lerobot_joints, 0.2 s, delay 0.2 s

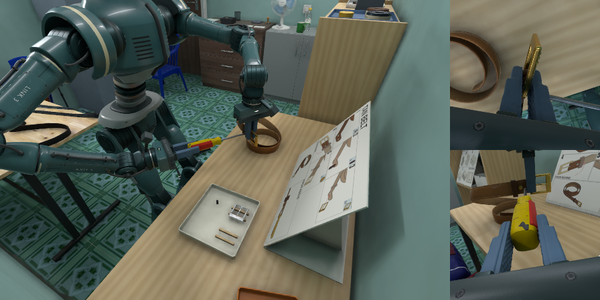R joints 2 73 -62 121 58 35 155, 339 -169 122, 69 73 -1, 72 -68 11, 28. L joints 80 4 -91 72 -99 86 25, 487 -34 120, 0 2 -100, -68 -74 -1, 8. Torso joints 434. Base. Camera 650 -655 568, -30 72 -63, 92 38 -1
{"right_j1.pos": 2.1, "right_j2.pos": 73.3, "right_j3.pos": -61.7, "right_j4.pos": 121.3, "right_j5.pos": 57.9, "right_j6.pos": 35.4, "right_j7.pos": 155.2, "right_grip.pos": 25, "left_j1.pos": 80.4, "left_j2.pos": 4.1, "left_j3.pos": -91.5, "left_j4.pos": 71.5, "left_j5.pos": -98.7, "left_j6.pos": 86.0, "left_j7.pos": 25.2, "left_grip.pos": 8, "t1.pos": 434.2, "forward.pos": 0.0, "left.pos": 0.0, "turn_left.pos": 0.0}

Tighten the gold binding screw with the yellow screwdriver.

{"right_j1.pos": -5.1, "right_j2.pos": 76.2, "right_j3.pos": -55.0, "right_j4.pos": 121.5, "right_j5.pos": 60.3, "right_j6.pos": 37.0, "right_j7.pos": 114.5, "right_grip.pos": 0, "left_j1.pos": 80.0, "left_j2.pos": 3.4, "left_j3.pos": -91.8, "left_j4.pos": 70.5, "left_j5.pos": -99.0, "left_j6.pos": 85.5, "left_j7.pos": 23.6, "left_grip.pos": 0, "t1.pos": 434.3, "forward.pos": 0.0, "left.pos": 0.0, "turn_left.pos": 0.0}
